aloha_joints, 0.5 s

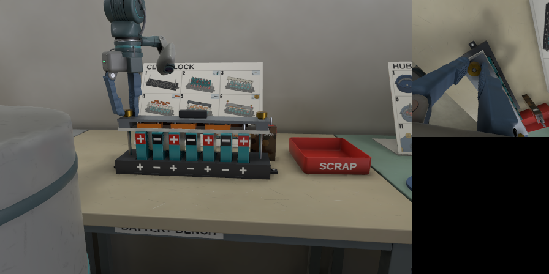R joints 22 35 114 0 30 128, 489 -180 949, 0 0 -100, 50 -87 0, 24. Torso joints 264. Base. Camera -311 -275 1079, 96 -11 -25, -12 -99 -1
[0.375, 0.607, 1.998, 0.007, 0.530, 2.241, 0.26, 0.264, 0.000, 0.000, 0.000]

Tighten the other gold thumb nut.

[0.381, 0.599, 2.016, 0.000, 0.521, 2.883, 0.41, 0.264, 0.000, 0.000, 0.000]
